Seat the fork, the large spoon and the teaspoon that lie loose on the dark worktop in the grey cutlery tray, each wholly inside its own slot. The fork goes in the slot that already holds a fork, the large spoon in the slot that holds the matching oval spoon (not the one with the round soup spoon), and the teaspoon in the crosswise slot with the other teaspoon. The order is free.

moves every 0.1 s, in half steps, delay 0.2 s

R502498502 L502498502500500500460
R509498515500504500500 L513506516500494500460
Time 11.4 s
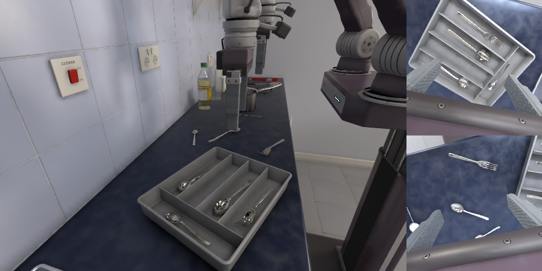C526 R552534453500600500471500404110e613454468 L520546368500600500471500404110e580458380

R516498534500510500500 L527520536500486500460
R524498557500516500500 L541532560498478500462
R530500576500522500500 L550542576498470498500
R534500585500526500500 L555546582498468498500
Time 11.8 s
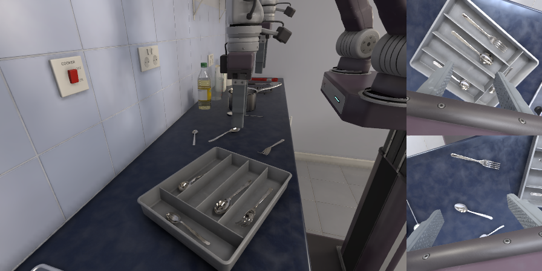C526 R555534459500600500465500406110e616452471 L525550374500600500481500402046e582456383

R532498588500526500500 L555548582500468498500
R532498586500526500500 L555550582500466500500
R531498584502526500500 L555550582500466500500
R530498576502524500500 L557548581500466500500
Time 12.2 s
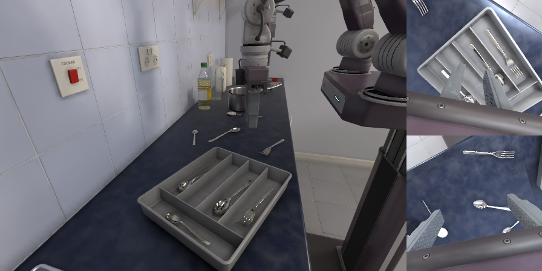C526 R561534477500600499448499415110e622448478 L536561392501600498505498400032e585454390

R528498564502520500500 L557548581500468498500
R520498543502512500500 L555550582500468498500
R510500521 L555550582500466500500
R503500506502502500500 L555550582500466500500
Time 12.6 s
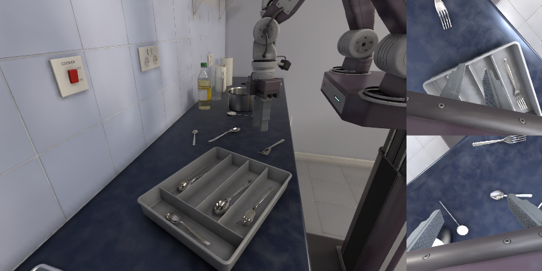C526 R566534490500600499436499423110e626447481 L547572409503600496529496404032e585455400

L555550582500466498500
R502498498 L555552580500468498500
L555554580500468500500
L553558578500468500500
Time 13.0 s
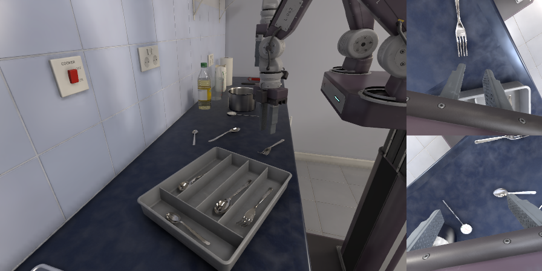C526 R566534491500600500436500424110e626447482 L558583427504600495551494414032e583460413

L550564574500470500500
L539566560500476500500
L527566540502484500500
L514548522504490499500
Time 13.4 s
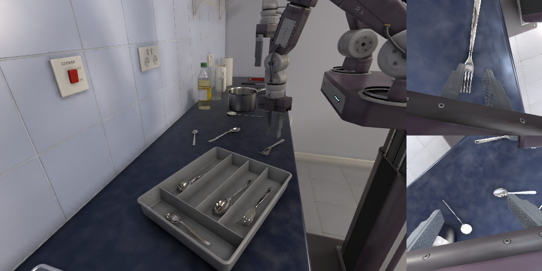C526 R566534491500600500436500423110e626447481 L568597442504600494568492427032e583470428

L503522508
hold
hold
L502498500
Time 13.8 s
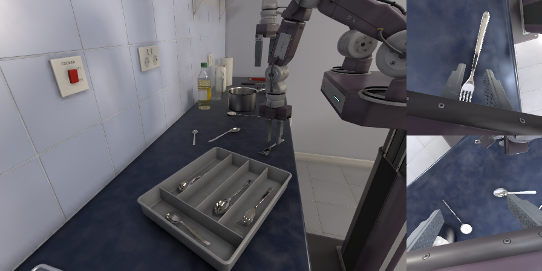C526 R566534491500600500436500423110e626447481 L570603444505600495571493430032e582475432

hold
hold
R502496498 L502498500
hold
L504498497
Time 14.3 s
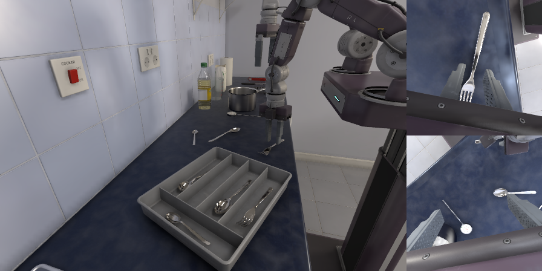C526 R566534491500600500436500423110e626447481 L570603445505600495571493430032e582475432

hold
hold
L502512498
L502526498
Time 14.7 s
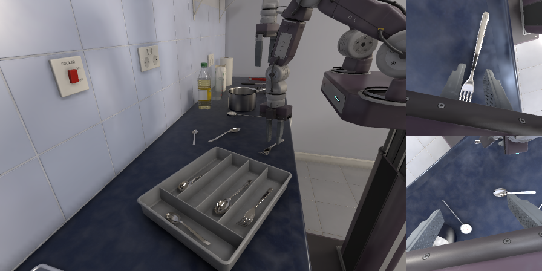C526 R566533491500600500436500423110e626447481 L570603445505600495571493430032e582475432

L502528498
L502522498
L502512498
L502504498
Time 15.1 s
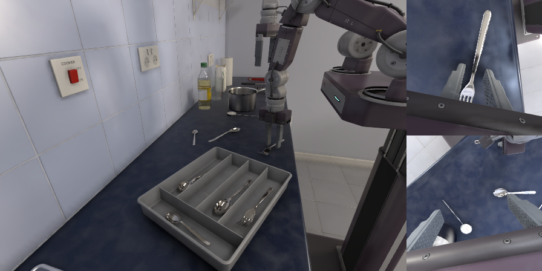C526 R566533491500600500436500423110e626447481 L570608444505600495571493430032e580480434

hold
hold
hold
L502498500500498500468
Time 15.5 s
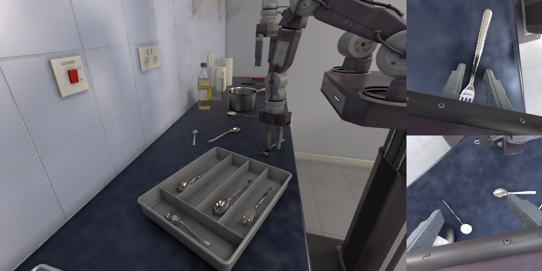C526 R566533491500600500436500423110e627447481 L570609444505600495571493430032e580480434

hold
hold
L502500498
hold
hold
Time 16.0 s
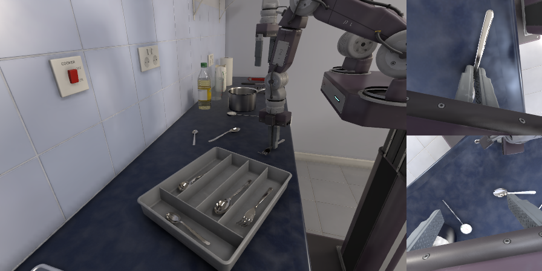C526 R566533491500600500436500423110e626447481 L570609444505600495572493431006e580480434

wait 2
L501474496
L498448488
R504498497 L487438462500500502500
L475444431500498502500
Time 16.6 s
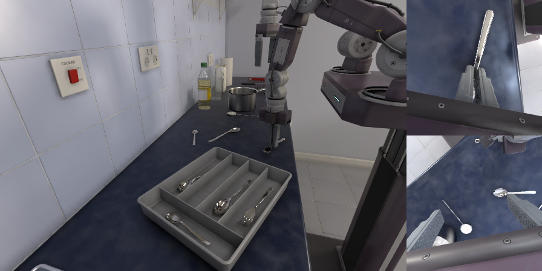C526 R566534491500600500436500423110e626447481 L570604443505600496572493431006e581476431

L466456413
L462470403498496502500
L461480397498496502500
L461486397500496502500
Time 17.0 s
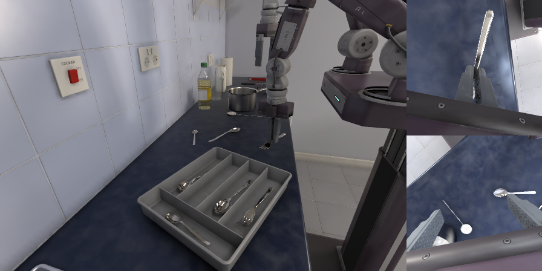C526 R566533491500600500436500423110e627447481 L563594427504600497573495432006e579466417

L461490397498496502500
L459490398498496502500
L459488398498498502500
L461488397499496504500
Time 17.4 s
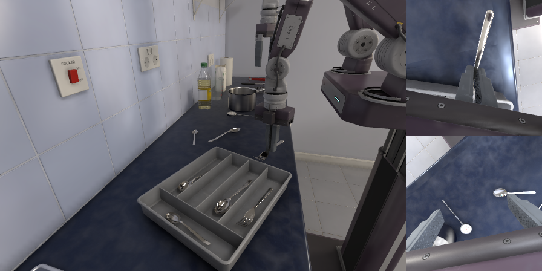C526 R566534491500600500436500423110e627447481 L555592405503600499575497434006e574464401

L461490397499496504500
L459492398
L461496397498498502500
L462500401500496502500
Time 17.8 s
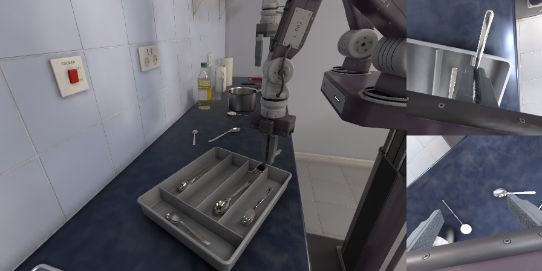C526 R566533491500600500436500423110e627447481 L546590384501600500577499436006e572464385

L467510417
L477520437498498502500
L487516464
hold
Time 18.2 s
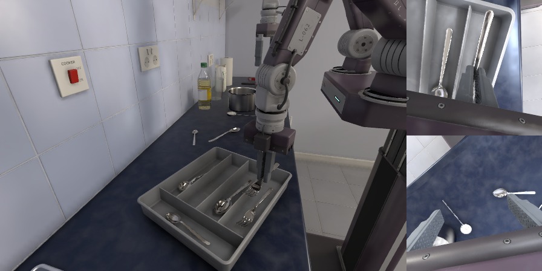C526 R566533491500600500436500423110e627447481 L540593366501600501578500437006e570469374

hold
hold
L502498502
L502502502
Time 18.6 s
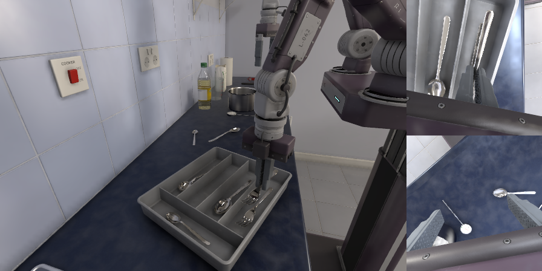C526 R566533491500600500436500423110e627447481 L539593365500600500578500437006e569470373

L502520500
L502538500
L502544500
L502538502
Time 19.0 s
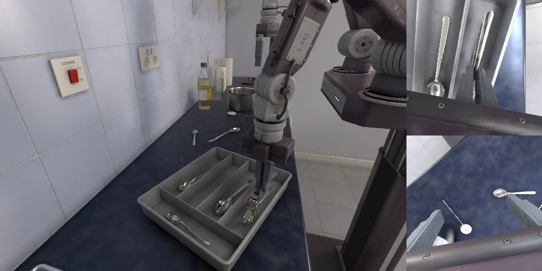C526 R566533491500600500436500423110e627447481 L539598365500600500578500437006e567473372

L502530502
L502520502
L502510502
L502502502500500500510
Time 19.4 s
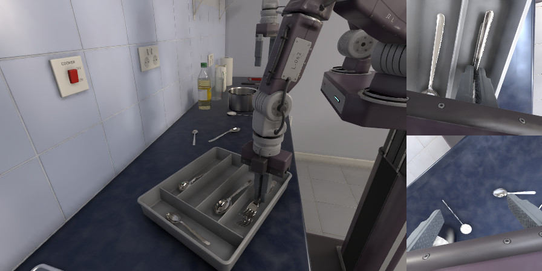C526 R566533491500600500436500423110e627447481 L539605365500600500578500437006e563478372

L502498500500500500509
hold
hold
hold
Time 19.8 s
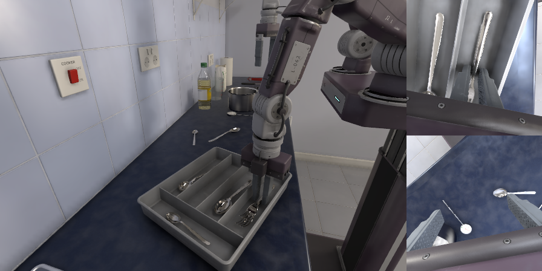C526 R566533491500600500436500423110e627447481 L539606365500600500578500437015e563479371

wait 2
L502468502
L503438504
L501420518
L501418538500502500517
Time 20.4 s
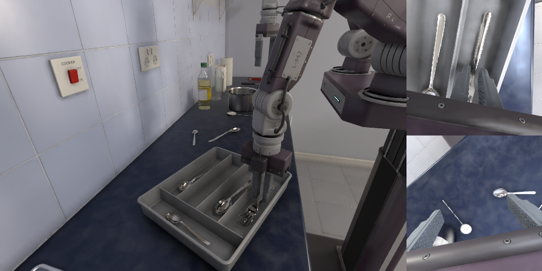C526 R566533491500600500436500423110e627447481 L538599365500600500578500437015e566474372

L494438570500504500500
L491466597500506500500
L488486612500508500500
L488494614502508500500
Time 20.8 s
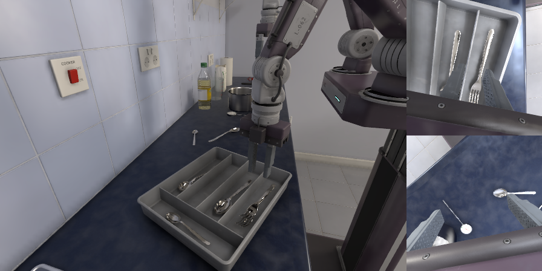C526 R566533491500600500436500423110e627447481 L537587378499600499577500436032e572465382

L488498614502508500500
L490498614502508500500
L490498614502508500500
L490498616504508499500
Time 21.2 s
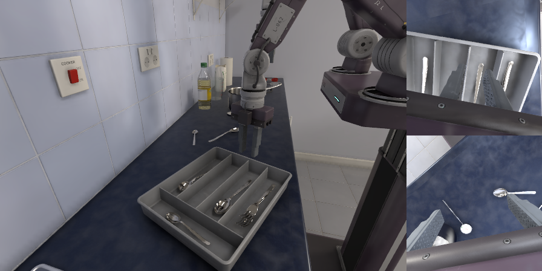C526 R566534491500600500436500423110e627447481 L534586402500600499573499431032e571466396

L490500616504508499500
L490500614502508502500
L488500614502508502500
L488500614502508502500
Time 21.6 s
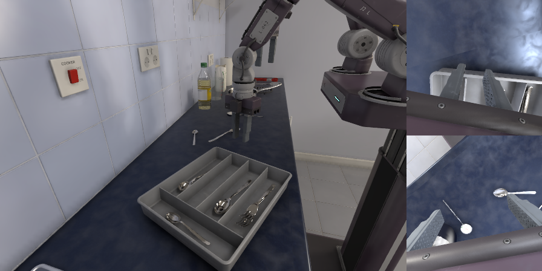C526 R566533491500600500436500423110e627447481 L531586425500600499569500427032e571470410

L490500614502508500500
L490500614502510500500
L488506612502510502500
L488516612504508501500
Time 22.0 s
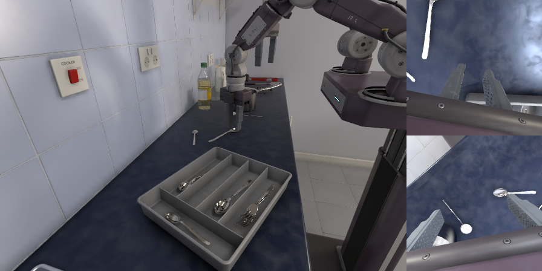C526 R566533491500600500436500423110e627447481 L529586446500600499565499424032e571476419

L488534606504506501500
L490552593502506502500
L495566564
L498566535502504502500
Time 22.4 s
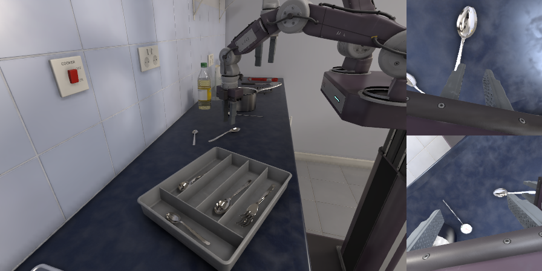C526 R566533491500600500436500423110e627447481 L526593471500600500561500420032e570498433

L501542514
L500516502
hold
hold
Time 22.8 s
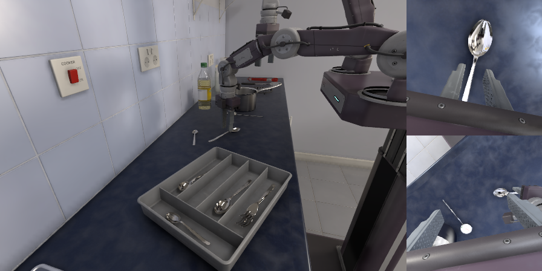C526 R566534491500600500436500423110e627447481 L525602476500600500559500419032e570510436

hold
hold
L500514500
L500528502
L500530500
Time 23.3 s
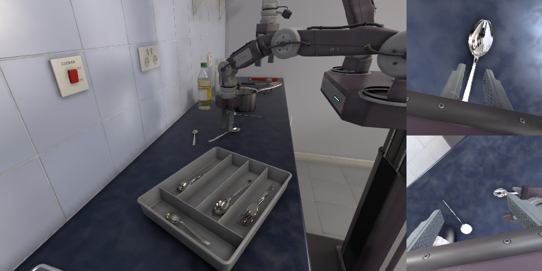C526 R566533491500600500436500423110e627447481 L525603476499600500559501419032e570511436

L502522498
L502512498
hold
hold
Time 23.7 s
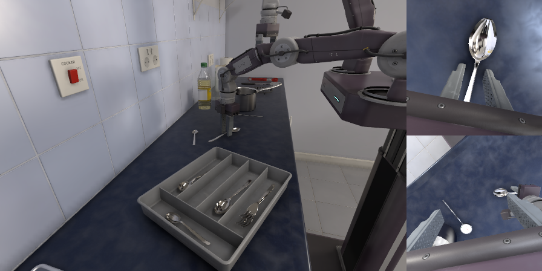C526 R566534491500600500436500423110e627447481 L525608476499600500559501419032e570517436

hold
L502498498500502500468
hold
L502498498500500500500
hold
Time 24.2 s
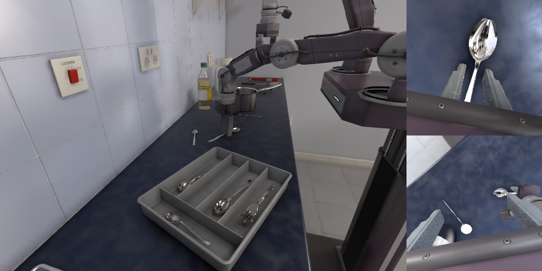C526 R566533491500600500436500423110e627447481 L525608476499600500558501419006e570517436

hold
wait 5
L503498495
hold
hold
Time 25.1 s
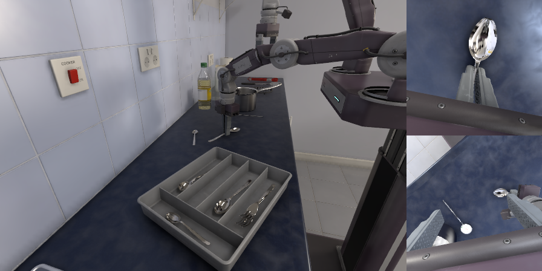C526 R566533491500600500436500423110e627447481 L525608476499600500559501419006e570517436

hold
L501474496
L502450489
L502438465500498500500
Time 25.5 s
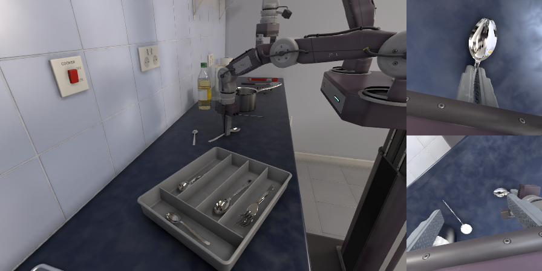C526 R566534491500600500436500423110e627447481 L525607476499600500559501419006e570514436

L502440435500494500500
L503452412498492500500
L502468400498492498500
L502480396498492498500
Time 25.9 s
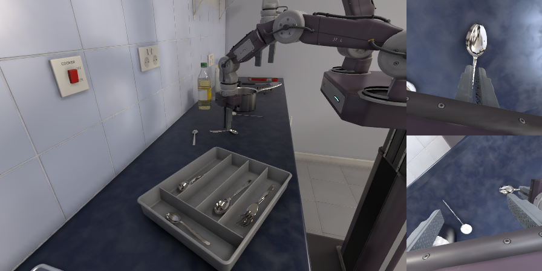C526 R566533491500600500436500423110e627447481 L525595464498600501561502421000e569493430

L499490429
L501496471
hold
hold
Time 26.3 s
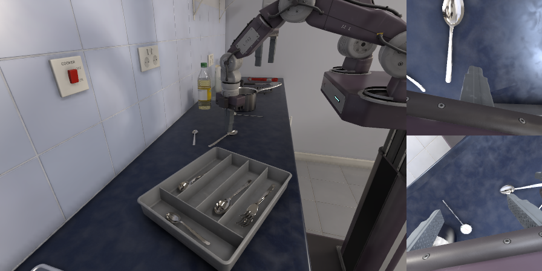C526 R566533491500600500436500423110e627447481 L525592450499600501564501423000e568485423

L500500524500496500532
L496502547500494500500
L494512566500492498500
L493526574500490498500
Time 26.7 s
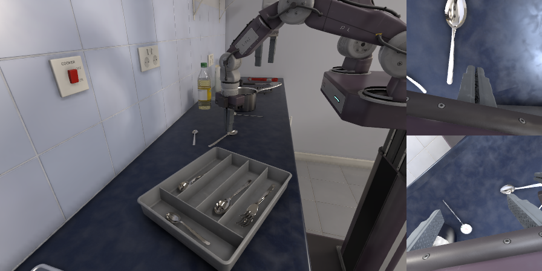C526 R566533491500600500436500423110e627447481 L524593455499600500566501425032e568488426

L494542558
L497548531502496502500
L500532510
hold
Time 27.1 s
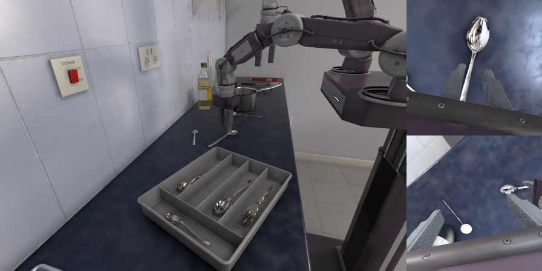C526 R566534491500600500436500423110e627447481 L523599466500600499569499428032e568501431

L502500498
hold
L502498500500500500500
hold
